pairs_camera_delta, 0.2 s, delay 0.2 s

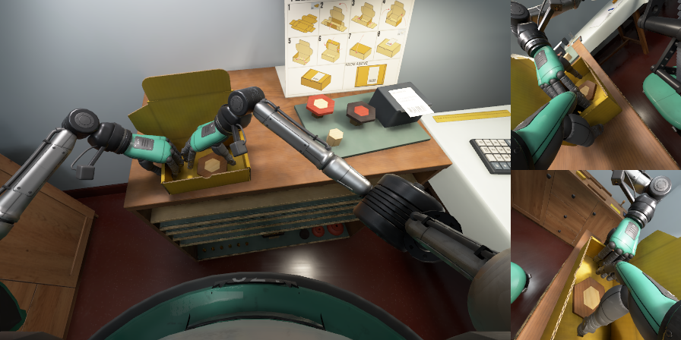R -120 -19 596, 0 53 85, -100 4 -2, 96, tips 15 -11 123, 21 104 125, 4 105 125, -12 105 122, -28 103 103. L -235 10 598, 4 52 85, -99 13 -3, 3, tips 16 -39 123, 21 -57 125, 5 -57 123, -12 -56 121, -27 -58 109. Base. Head 0 54. Camera 1357, 0 -53 -85

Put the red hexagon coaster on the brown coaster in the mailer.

R: position x=+36 y=-38 z=-56 rotation rx=-0.4 ry=+0.2 rz=+0.4 thumb thumb_x=+0 thumb_y=+1 thumb_z=+0 index index_x=+0 index_y=+1 index_z=+0 middle middle_x=+0 middle_y=+0 middle_z=+0 ring ring_x=+0 ring_y=+0 ring_z=+0 little little_x=+0 little_y=+0 little_z=+0 | L: position x=+0 y=+1 z=+1 rotation rx=+0.1 ry=-0.2 rz=+0.1 grip=-3 thumb thumb_x=+5 thumb_y=-34 thumb_z=-20 index index_x=-2 index_y=+23 index_z=-11 middle middle_x=+0 middle_y=+10 middle_z=-5 ring ring_x=+0 ring_y=+4 ring_z=-1 little little_x=+0 little_y=+1 little_z=+0 | base forward=+0 left=+0 turn_left=+0.0
